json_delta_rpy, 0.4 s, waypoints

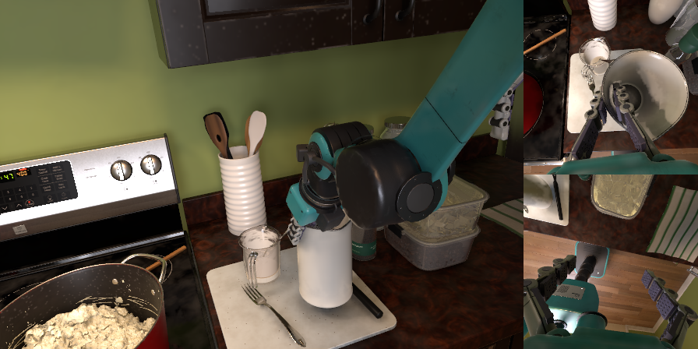R 479 -186 342, 0 0 -100, 0 -100 0, 116. L 589 181 188, 60 0 -80, 12 -99 9, 11. Camera 49 390 554, 89 -24 -39, -30 -95 -9

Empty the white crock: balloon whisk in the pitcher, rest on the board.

{"right": {"position": {"x": 0.3, "y": -0.1, "z": -0.2}, "rotation": {"roll": 0.0, "pitch": -0.1, "yaw": 0.0}}, "left": {"position": {"x": -8.2, "y": 11.8, "z": -9.6}, "rotation": {"roll": -0.5, "pitch": 0.3, "yaw": 0.7}, "grip": 0.00}}
